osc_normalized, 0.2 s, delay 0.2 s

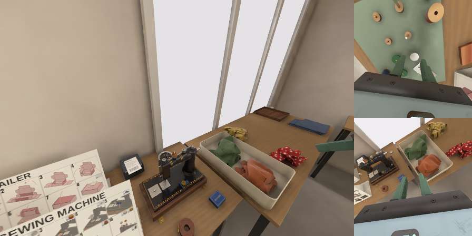R 376 -409 1249, 66 17 -73, 24 -97 -1, 30. L 13 689 868, 0 0 -100, 100 9 0, 39. Base. Camera 115 2 1465, 89 2 -45, 2 -100 0

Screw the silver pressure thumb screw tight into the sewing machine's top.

[0.000, 0.000, 0.000, 0.000, 0.000, 0.000, 0.46, 0.016, 0.006, -0.047, 0.013, -0.001, 0.003, 0.28, 0.000, 0.000, 0.000]
